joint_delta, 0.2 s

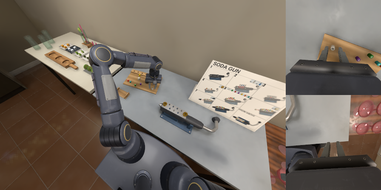R joints -11 -15 -33 108 -27 78 -17, 267 -420 182, 0 0 -100, -1 -100 0, 20. L joints 30 40 42 93 -50 68 -123, 495 242 33, -1 0 -100, -44 90 0, 33. Torso joints 496. Base. Head 33 54. Camera 33 39 620, 49 31 -81, 54 -84 0

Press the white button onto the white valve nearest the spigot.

L501504497503496493502500 B500500500
